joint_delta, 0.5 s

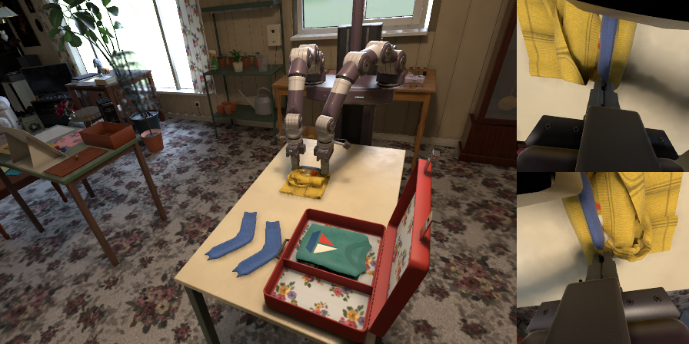R joints -7 65 6 76 0 34 -82, 539 -128 63, -1 0 -100, 100 0 -1, 6. L joints -21 64 16 60 0 40 -70, 531 7 59, -1 0 -100, -100 1 1, 6. Torso joints 747. Base. Camera 1585 287 770, -73 -43 -54, -44 89 -11

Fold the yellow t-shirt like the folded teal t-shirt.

R503572479417500531496501 L507584465416499533494499 B500500500
